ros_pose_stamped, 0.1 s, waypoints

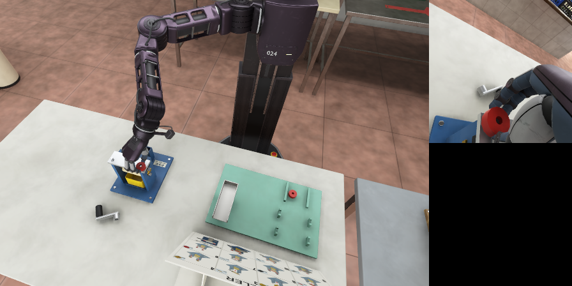R 558 -436 168, 1 2 -100, 81 -59 0, 18, tips 2 25 102, 20 54 104, 5 57 104, -8 34 50, -18 34 45. Base. Camera 960 -182 860, -60 -3 -80, -9 100 3
pose: {position: {x: 0.5579, y: -0.4363, z: 0.1680}, orientation: {x: -0.892, y: -0.452, z: -0.012, w: 0.007}}
gripper: {position: 0.0180}
thumb: {thumb_x: 0.0021, thumb_y: 0.0252, thumb_z: 0.1025}
index: {index_x: 0.0202, index_y: 0.0544, index_z: 0.1044}
middle: {middle_x: 0.0048, middle_y: 0.0571, middle_z: 0.1043}
ring: {ring_x: -0.0083, ring_y: 0.0335, ring_z: 0.0502}
little: {little_x: -0.0181, little_y: 0.0340, little_z: 0.0451}
base: {forward: 0.0000, left: 0.0000, turn_left: 0.000}

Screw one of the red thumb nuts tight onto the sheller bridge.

pose: {position: {x: 0.5561, y: -0.4392, z: 0.1681}, orientation: {x: -0.910, y: -0.414, z: -0.010, w: 0.009}}
gripper: {position: 0.0029}
thumb: {thumb_x: 0.0221, thumb_y: 0.0552, thumb_z: 0.0885}
index: {index_x: 0.0172, index_y: 0.0404, index_z: 0.0994}
middle: {middle_x: 0.0043, middle_y: 0.0403, middle_z: 0.0965}
ring: {ring_x: -0.0083, ring_y: 0.0345, ring_z: 0.0482}
little: {little_x: -0.0180, little_y: 0.0344, little_z: 0.0436}
base: {forward: -0.0003, left: -0.0001, turn_left: 0.000}
